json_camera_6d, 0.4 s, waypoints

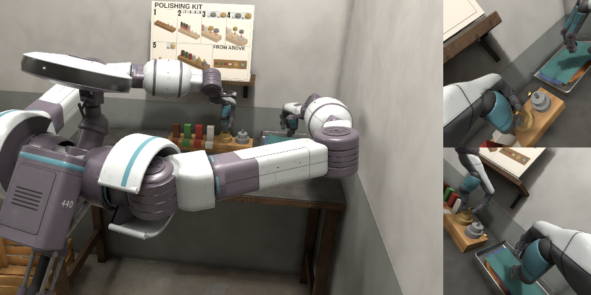R 274 -76 1728, -9 68 73, -26 -73 64, 25, tips 21 35 153, 30 80 155, 5 81 154. L 20 -92 1778, -2 90 43, -40 39 -83, 9, tips 22 -43 152, 29 -72 154, 6 -75 153. Base. Camera 1582, 3 -90 -43
{"right": {"position": [0.274, -0.076, 1.728], "rotation": [-0.960, 0.134, -0.246, -0.264, -0.725, 0.636], "gripper": 0.025, "thumb": [0.021, 0.035, 0.153], "index": [0.030, 0.080, 0.155], "middle": [0.005, 0.081, 0.154]}, "left": {"position": [0.020, -0.092, 1.778], "rotation": [0.914, 0.195, -0.355, -0.404, 0.389, -0.828], "gripper": 0.009, "thumb": [0.022, -0.043, 0.152], "index": [0.029, -0.072, 0.154], "middle": [0.006, -0.075, 0.153]}, "base": [0.000, 0.000, 0.000]}

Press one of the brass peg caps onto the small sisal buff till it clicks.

{"right": {"position": [0.274, -0.076, 1.729], "rotation": [-0.960, 0.134, -0.246, -0.264, -0.725, 0.636], "gripper": 0.025, "thumb": [0.021, 0.036, 0.153], "index": [0.030, 0.080, 0.155], "middle": [0.006, 0.082, 0.154]}, "left": {"position": [0.019, -0.084, 1.781], "rotation": [0.914, 0.198, -0.353, -0.404, 0.383, -0.831], "gripper": 0.000, "thumb": [0.025, -0.077, 0.138], "index": [0.029, -0.051, 0.144], "middle": [0.007, -0.060, 0.147]}, "base": [0.000, 0.000, 0.000]}
